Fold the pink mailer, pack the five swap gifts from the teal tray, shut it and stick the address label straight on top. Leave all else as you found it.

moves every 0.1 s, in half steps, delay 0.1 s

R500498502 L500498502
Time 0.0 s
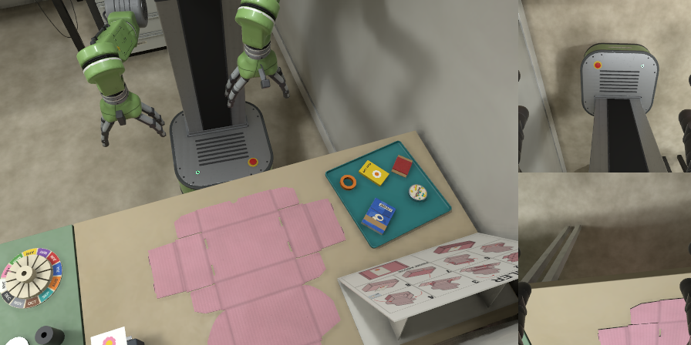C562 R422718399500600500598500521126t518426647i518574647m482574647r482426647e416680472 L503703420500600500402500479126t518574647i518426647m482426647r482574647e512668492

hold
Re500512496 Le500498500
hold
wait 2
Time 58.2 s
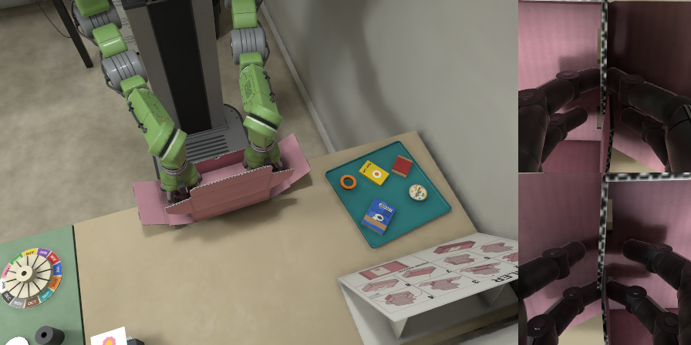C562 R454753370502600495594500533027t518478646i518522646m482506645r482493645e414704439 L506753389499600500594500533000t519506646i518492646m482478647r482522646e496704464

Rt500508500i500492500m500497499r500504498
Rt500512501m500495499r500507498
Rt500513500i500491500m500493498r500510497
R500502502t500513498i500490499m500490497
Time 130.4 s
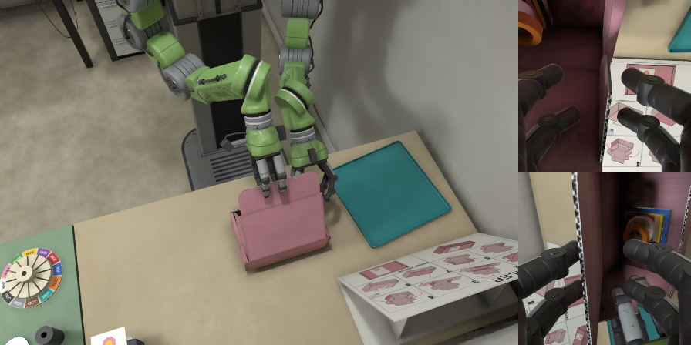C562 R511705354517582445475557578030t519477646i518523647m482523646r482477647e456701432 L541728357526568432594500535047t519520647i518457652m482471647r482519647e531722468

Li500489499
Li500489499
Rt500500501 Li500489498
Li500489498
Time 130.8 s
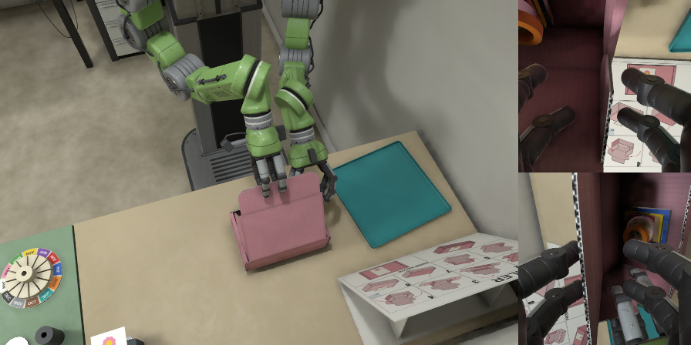C562 R511705354517582445475557578030t519477647i518523647m482523646r482477647e456701432 L541728357526568432594500535061t519520647i518443651m482468647r482519647e531722468

Li500489497
R498498502498500500500t500506500i500495500m500495500r500506500 L497488516i500485495
R500498502496500499500t500507499 L492470541i500485495
R500498502496500497500t500502499i500495500r500506500 L507460558502498498500i500485494
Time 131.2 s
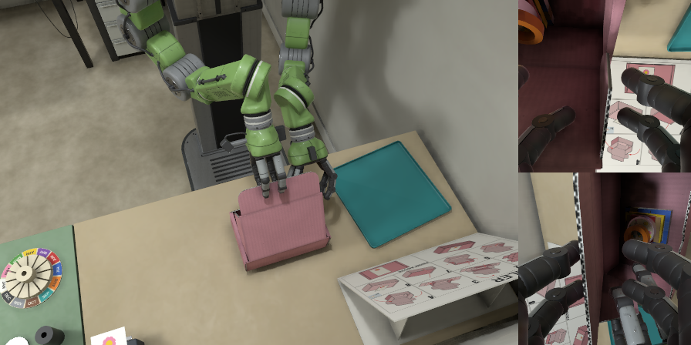C562 R511705354517582445475558578026t519479647i518521647m482521647r482479647e456701432 L540726359526568432594500535074t519520647i518430647m482467647r482519647e531721468

R500498502496500497500i500495500m500495500r500501499 L541462557505500495500i500485493
R502498500496500499500i500495500m500495500 L580468549509502494500i500486492
R502498498496500499500i500495500m500495500 L606476540512502490500i500486492
R502498498496500499500i500494500m500495500 L614486521515502489500i500487492
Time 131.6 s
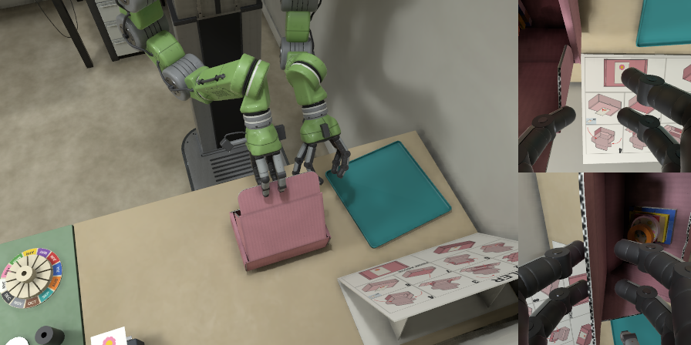C562 R511705354519580442476561576018t519480647i518514647m482515647r482481646e456702433 L554718372528571435594494533094t519520647i518410638m482467647r482519647e532720474

Ri500494500m500495500 L608494491518506489500i500490493
Ri500494500m500495500 L587504452520508492500i500491493
Ri500494500m500495500r500499500 L561516412520510492500
Ri500495500m500495500 L541526388520512494500
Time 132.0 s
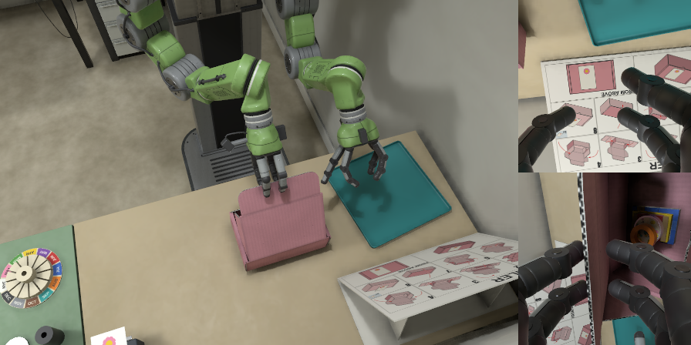C562 R511705354519579442476561575013t519480646i518508647m482510647r482480646e456702433 L572719366528577442595485527105t519520647i518398630m482467647r482519647e536718464

Rm500495500 L532526380520514494500
Rt500509497i500487493m500488494r500514496 L510526388517518495500
Rt500519492i500475484m500476485r500527488 L474528399515522495500i500500499
Rt500526488i500468477m500469478r500536481 L443530409513526495500
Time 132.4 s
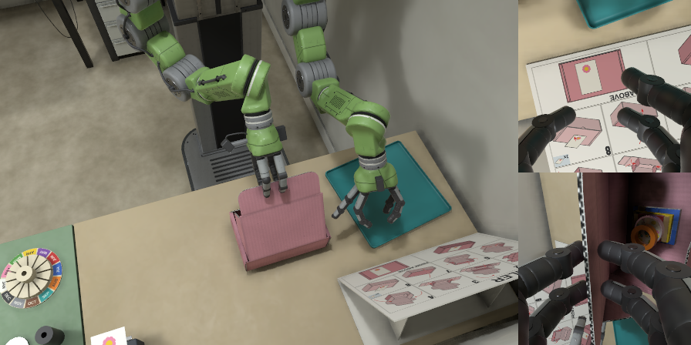C562 R512705353519579442476561575000t519484645i518500644m482501644r482484645e456702433 L577726341525584451597479513107t519520647i518396628m482467647r482519647e543709440

Rt500521490i500472480m500475482r500531483 L427530416511528496500i500500499
L423532425511526498500
Rr500529484 L428534434508522500500
L434536442504520499500i500499500
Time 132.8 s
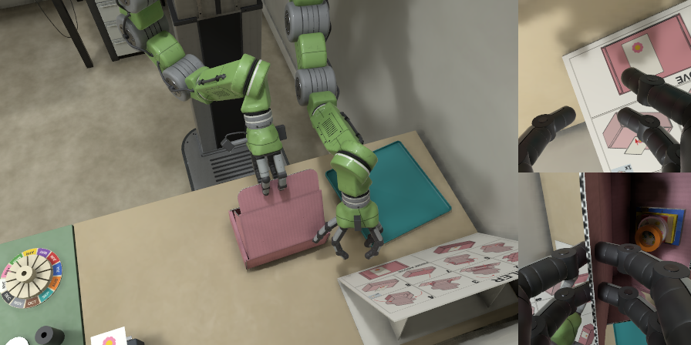C562 R511705354519579442476561575000t519486645i518499643m482499643r482487644e456702433 L561734322517588456597476491106t519520647i518398628m482467647r482519647e540700423

L437538448504518499500
L443532468502512498500
L454520495500506500500
L467510510
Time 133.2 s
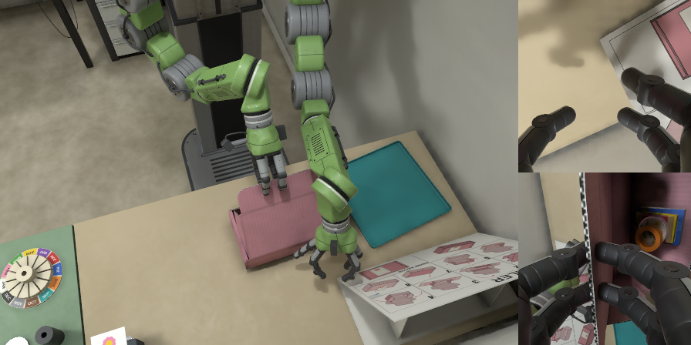C562 R511705353519579442476561575000t519486645i518499643m482499643r482487644e456702433 L550741315514589457595476481108t519520647i518396628m482467647r482519647e536696418

hold
hold
hold
R497508505469500492500
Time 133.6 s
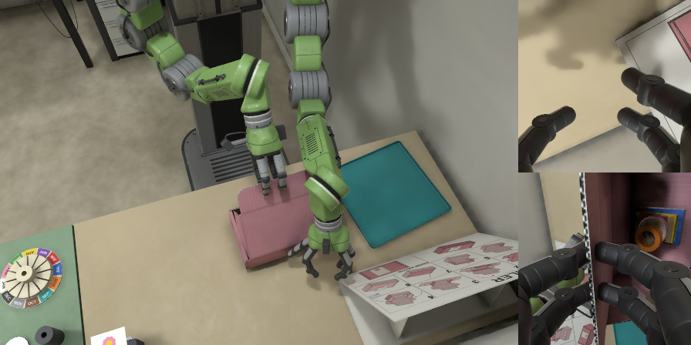C562 R511705354519579442476561575000t519486645i518499643m482499643r482487644e456702433 L548741315514589457595476481107t519520647i518396628m482467647r482519647e535697419

R494514511436500481500
R492520519425500477500
R492520519426500475500
R494524517429500478500m500477484
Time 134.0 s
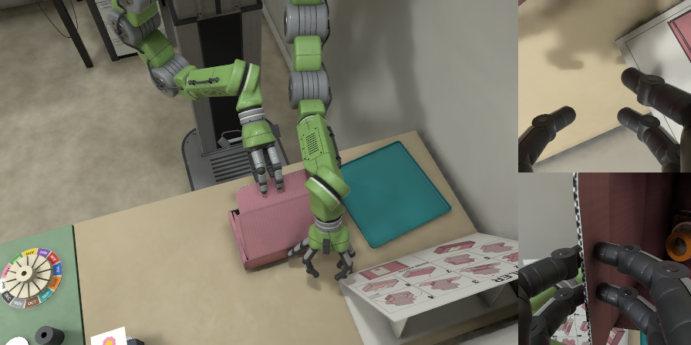C562 R510707355526546415486589544000t519485645i518498643m482499642r482486645e443714446 L548741315514589457595476481107t519520647i518396628m482467647r482519647e535697419

R497530516433498478500
R499534514440498482500 Li500498498
R502538513448498485500 Li500497497
R502540511456498487500
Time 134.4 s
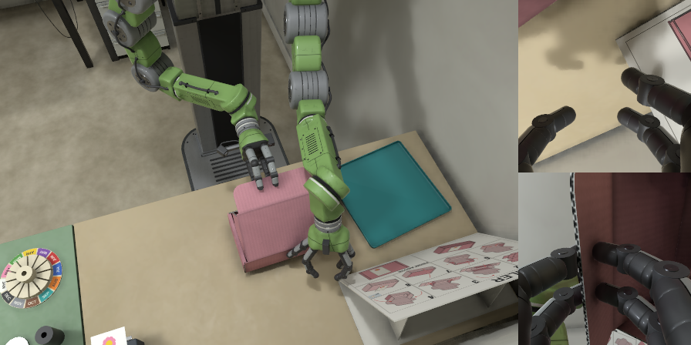C562 R509712357529501404500600501000t519485645i518498643m482498642r482485645e427721457 L548741315514589457595476481107t519520647i518397629m482467647r482519647e535697419

R502544509464498489500 Li500498497
R504544503471498492500
R505544497478498496500t500522488i500474481m500478485r500531482 Li500499499
R506540491488498498500 Li500496496
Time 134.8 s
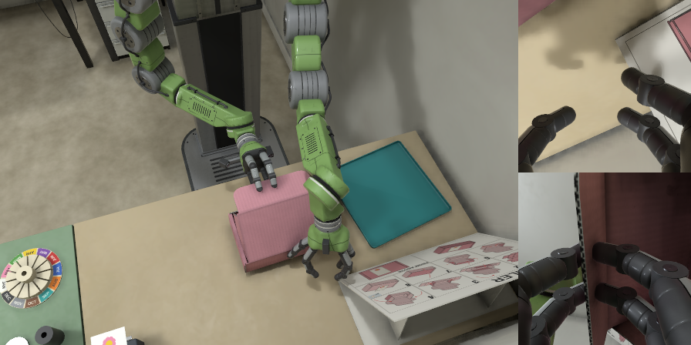C562 R509720358529476408508597477000t519485645i518497643m482498642r482485645e426724458 L548741315514589457595476482105t519520647i518399630m482467647r482519647e535697419

R507534485 Li500495495
R509526484 Li500493494
R507520483 Li500495496
R504514489t500520490i500472478m500475482r500530484 Li500497498
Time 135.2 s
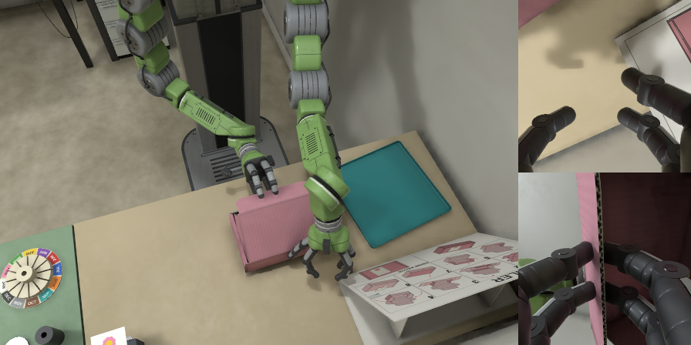C562 R511725355529471409509596473000t519486644i518500644m482500644r482486644e430726455 L548741315514589457595476482106t519520647i518398630m482467647r482519647e535697418

Li500494494
R501508496 Li500492492
hold
Rt500519491i500471477m500474481
R500510502t500513495i500479487m500482489r500521491 Li500492492
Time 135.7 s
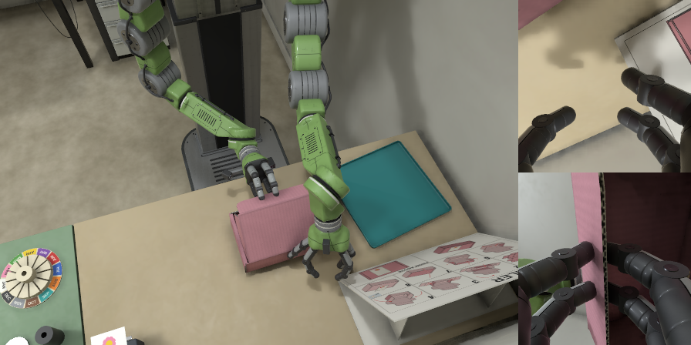C562 R511725355529471409509596472000t519486644i518500644m482500644r482486644e431726455 L548741315515589457595476482106t519520647i518398629m482467647r482519647e535697418

R492516519507500504500t500503499i500495498m500495498r500505499
R485522534513500505500t500499500i500501500m500501500r500499500
R483526542519500506500t500499500i500501500m500501500r500499500
R485528542523500509500t500499499i500502499m500502499r500499499 Li500495495
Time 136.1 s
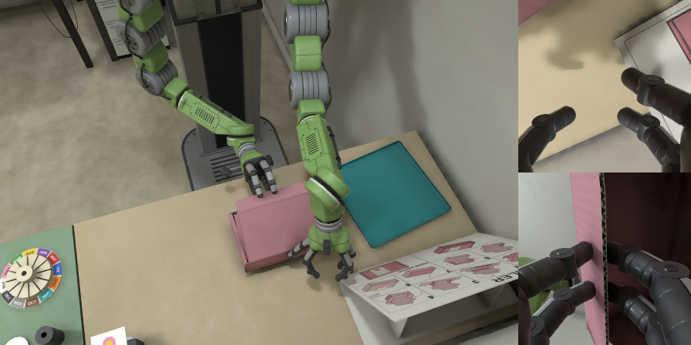C562 R509728359530475408508597476000t519484645i518501646m482501645r482484645e427725457 L548741315514589457595476482109t519520647i518395627m482467647r482519647e535697418

R488530538523500509500t500499499i500502499m500502499r500499499 Li500498498
R492532531523500507500t500493500i500510500m500511500r500494500 Li500500499
R493534523521500506500t500485501i500522501m500523502r500485501 Li500501501
R494528517519500506500t500480501i500526502m500525502r500481501 Li500502502
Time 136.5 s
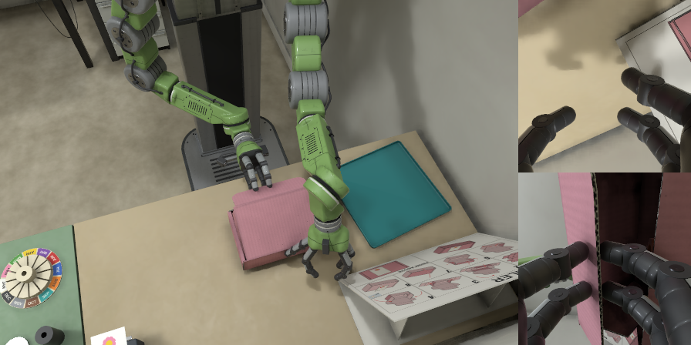C562 R506735367531494405502600494013t519478645i518506645m482507644r482478645e419723459 L548741315514589457595476482110t519520647i518393625m482467647r482519647e535697419

R496510511517500506500t500482501m500519502r500483501 Li500502502
R498488508519500506500t500487500i500511501r500488500 Li500503503
R499460504529502510500t500501500i500505500r500496500
R499438504540502512500t500508500m500502500r500499500
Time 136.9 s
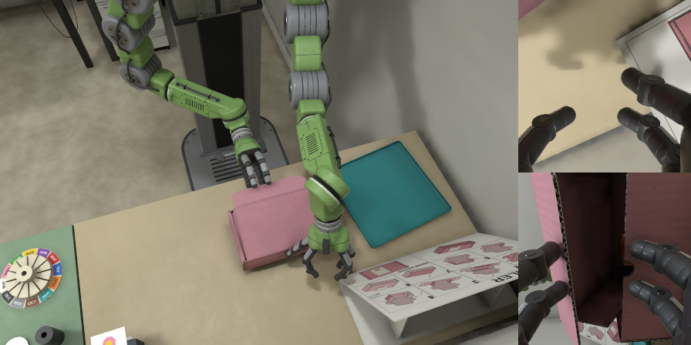C562 R506738369531507405498600506055t519458646i518528647m482529647r482459646e417722460 L548741315514589457595476481108t519520647i518395627m482467647r482519647e535697419

R498430508550500514500t500503500i500496499m500496499r500504500
R497432514556498517500t500503500i500489498m500489498r500510500
R495440525559498520500t500504500i500490498m500490498r500513499
R496452530556498517500t500507499i500492498m500492498r500513498
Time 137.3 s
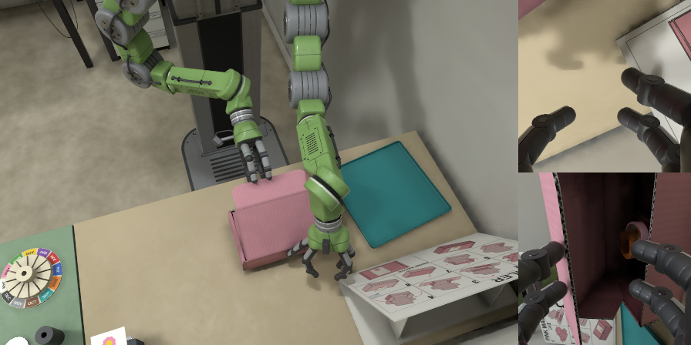C562 R504723371527546416486589544046t519462646i518524645m482524646r482463646e425719457 L548741315514589457595476481107t519520647i518396628m482467647r482519647e535697419

R498474522534498511500t500500501i500509502m500509502r500500501
Rt500503501r500500501
Rm500510502
hold
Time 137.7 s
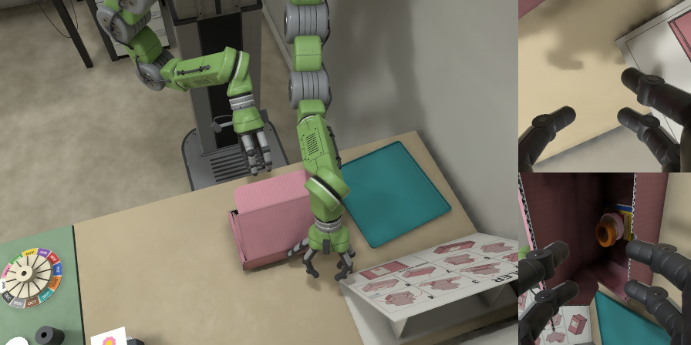C562 R504719375524564427480577561046t519465647i518527646m482527646r482468646e431717454 L548741315514589457595476481107t519520647i518396628m482467647r482519647e535697419

R501490496504502501500i500501500 L498498502
R504462478519502506500 L491498502500502500500
R506438460534502511500 L489500502
R510430449538502512500 L496500501500502500500
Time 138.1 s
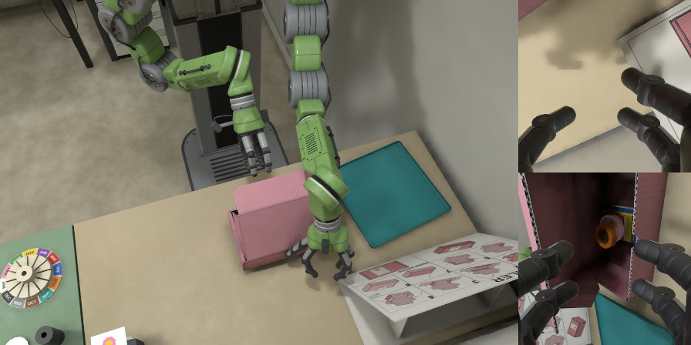C562 R504714371522571433478570568046t519469647i518531647m482531647r482469646e443713447 L546741315514589457595476480107t519520647i518397628m482467647r482519647e534697419

R515434444536502511500
R519440435536500511500 L500498502
R520452431534500511500
R520478433531500510500
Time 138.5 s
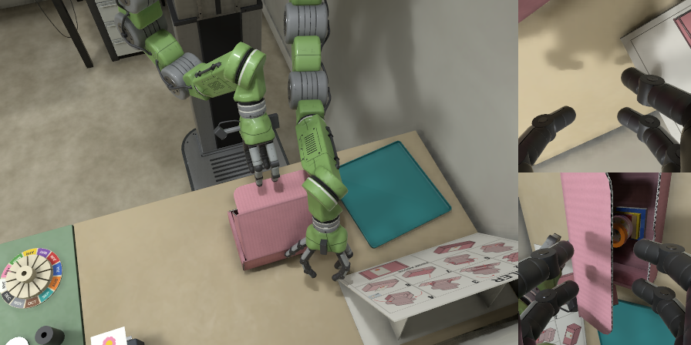C562 R508702358514589456474546585046t519469647i518531647m482531647r482469646e460694426 L546741315513589457595476480107t519520647i518397628m482467647r482519647e534697419

R515508448525500507500e531442439 Le500500498
R506536483520500504500e507476477 Le500502498
R497554516512500502500e491512504
R489560533509500504500e486528518
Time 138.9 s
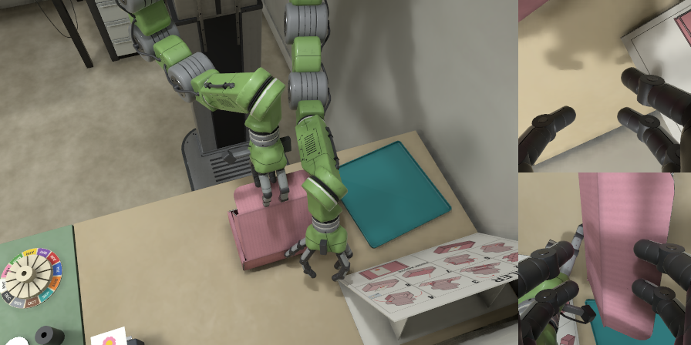C562 R510703350509595472472530591046t519469647i518531647m482531647r482469646e463685419 L546741315513589457595476480107t519520647i518397628m482467647r482519647e534698419

R489558534509500504500e486528518
R492558531512500502500
R493556523 Li500499499
R496542511490500498500i500501500 Le500488498
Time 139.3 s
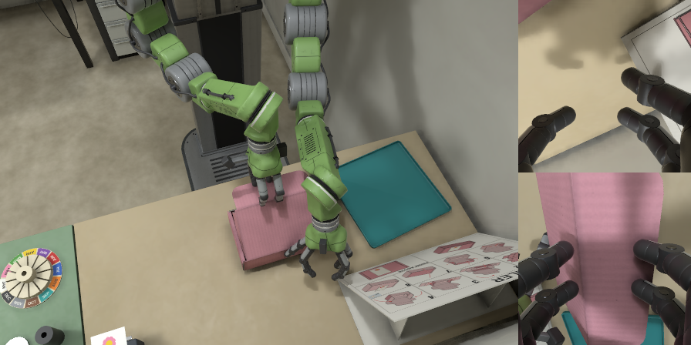C562 R508716357507598479471522593045t519469647i518530647m482531647r482469646e461691423 L546741315513589457595476480107t519520647i518397629m482467647r482519647e534698419

R500532502473500493500
R501526494467500491500
R502526488475500493500
R506524479493500496500
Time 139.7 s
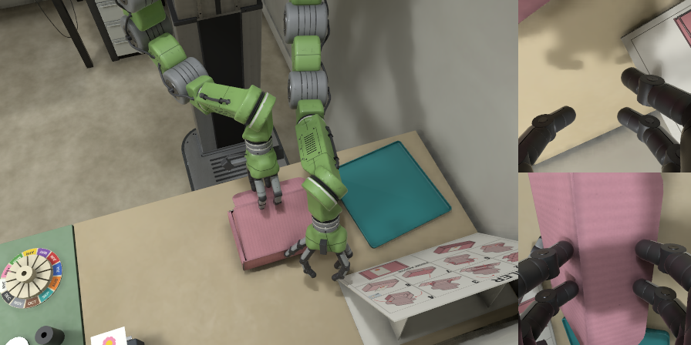C562 R508723357510593466472536589047t519469647i518532647m482532647r482469646e456701429 L546741315513589457595476480107t519520647i518397628m482467647r482519647e534697419

R509524473508500502500m500498500
R509522473517500506500 Li500498498
R506520479517500506500t500501499m500497499
R502520490i500497499 Li500497497
